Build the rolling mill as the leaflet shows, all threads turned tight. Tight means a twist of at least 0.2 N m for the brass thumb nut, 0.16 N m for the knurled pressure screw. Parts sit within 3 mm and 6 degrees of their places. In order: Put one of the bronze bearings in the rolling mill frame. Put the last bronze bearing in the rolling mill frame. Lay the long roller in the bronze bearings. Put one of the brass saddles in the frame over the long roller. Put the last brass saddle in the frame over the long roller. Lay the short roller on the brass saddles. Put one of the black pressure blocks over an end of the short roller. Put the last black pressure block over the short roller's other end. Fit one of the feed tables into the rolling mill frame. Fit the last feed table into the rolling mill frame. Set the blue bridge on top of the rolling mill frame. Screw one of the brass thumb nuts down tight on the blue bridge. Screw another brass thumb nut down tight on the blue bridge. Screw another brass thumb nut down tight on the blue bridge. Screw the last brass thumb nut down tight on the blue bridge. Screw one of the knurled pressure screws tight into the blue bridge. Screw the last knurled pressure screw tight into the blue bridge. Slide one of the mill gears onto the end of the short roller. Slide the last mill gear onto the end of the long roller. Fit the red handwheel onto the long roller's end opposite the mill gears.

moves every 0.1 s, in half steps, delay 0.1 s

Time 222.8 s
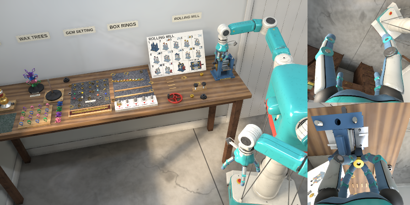C542 R604769661502600500430501429019t500484622i516500622m500516622r483500622e675715666 L580756425500600500514500599126t500573623i573500623m500427623r427500623e639707384

R500494500500564500500i473501482m502471480r529501481
R500494500500524500500i473501482m502471480r529501481
Ri473501482m502471480r529501481
Ri473501482m502471480r529501481
R500494500500498500500t500515491i478501487m501477486r523501487
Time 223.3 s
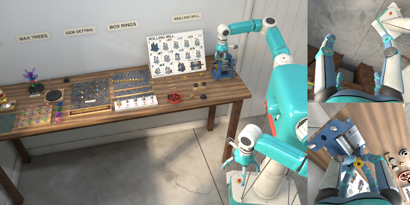C542 R604769661502600500408502461019t500484622i516500622m500516622r483500622e675715666 L580756425500600500514500599126t500573623i573500623m500427623r427500623e639707384

R500494500500494500500t500505497i492500496m501491496r508500496
R500492500500482500500t500499500i501500500m500501500r499500500
R500492500498446501500t500498500i502500500m500502500r498500500
R500492500498412501500t500498500i503500500m500503500r497500500
R500494500498394501500t500498500
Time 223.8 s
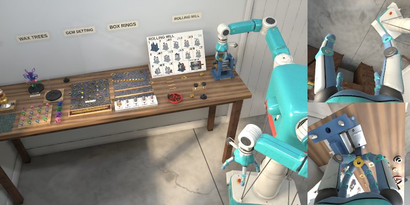C542 R604769661501600500423501437024t500480623i519500623m500518623r481500623e675715666 L580756425500600500514500599126t500573623i573500623m500427623r427500623e639707384

R502496499497390500500t500499499i501500499
R502498499499392498500
R502496499500392500500
R503498500498390501500e502494499
R503498500497390500500
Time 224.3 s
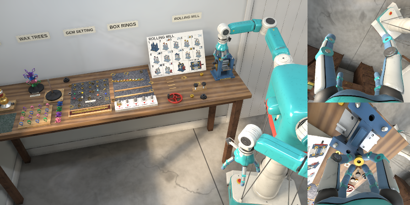C542 R603768660502600501512500401027t500479622i520500622m500520623r479500623e675716666 L580756425500600500514500599126t500573623i573500623m500427623r427500623e639707384

R500496500497392500500
R500498500498390501500t500499501i501500501m500502500r499500500
R502498499498390501500
R503498500498390501500i501500501
R500498500498392501500i501500500r499500500
